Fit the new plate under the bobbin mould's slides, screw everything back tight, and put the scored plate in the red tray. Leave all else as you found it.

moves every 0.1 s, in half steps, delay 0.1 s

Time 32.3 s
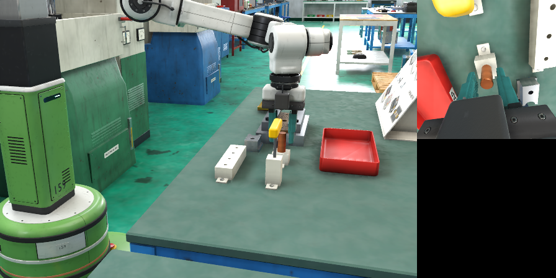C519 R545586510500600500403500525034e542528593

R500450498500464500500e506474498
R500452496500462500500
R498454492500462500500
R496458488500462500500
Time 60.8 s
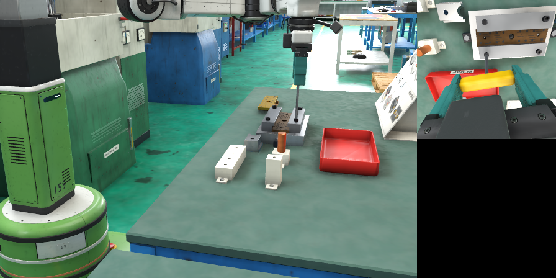C519 R560557549500600501502499600083e536511627

R502502500498390500500e500504498
R502502500500390500500e500490502
R500502500500390498500e498492506
R500502500500390498500
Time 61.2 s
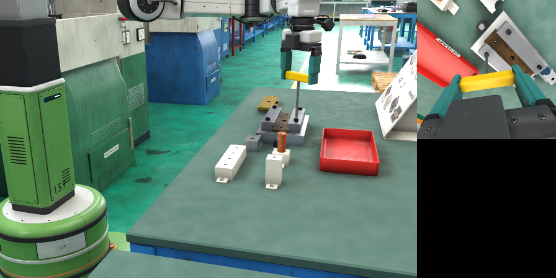C519 R560557550499600500429499570083e536512627

R500502502500390500500e498504504
R502502502500390500500
R500502502500390500500e498494506
R500502500500390498500e500486502
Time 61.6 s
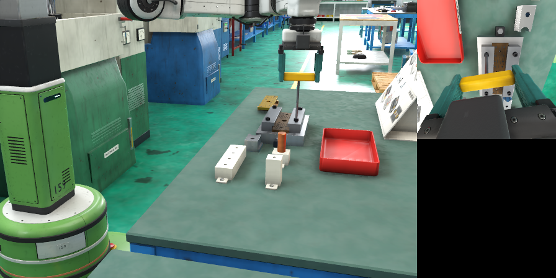C519 R560557550499600500400499496083e536512627

R498502500500390498500
R500502500500390500500e500500500
R500502502500390500500
R498502502500390500500
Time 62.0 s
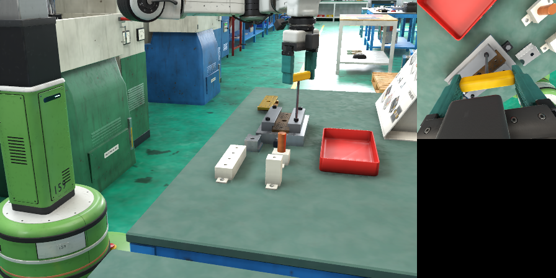C519 R560557550500600500427500432083e536511628

R498502500500390500500e498506504
R498502500500390500500
R498502500500390500500e500502500
R498502500500390500500
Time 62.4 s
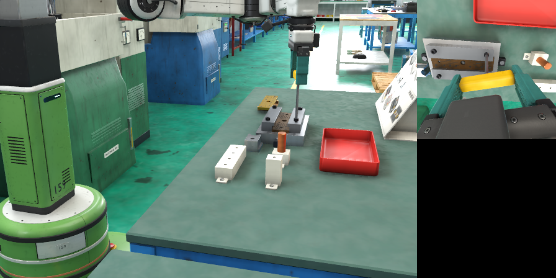C519 R560557550500600500510500400083e535512628

R498502500500390500500
R498502498500392500500e500502500
R498502498500392500500e500490502
R500502498500390500500e500490502
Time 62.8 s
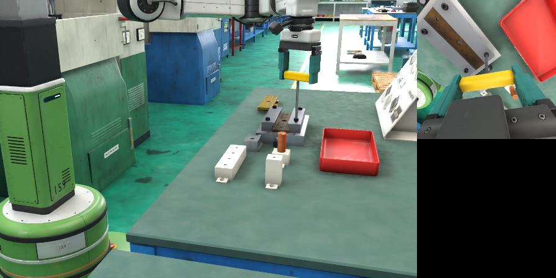C519 R560557550500600500573500431083e536512627

R500502498498390500500
R500500498498400500500e500500500
R498492498500450500500
R498482500500508500500
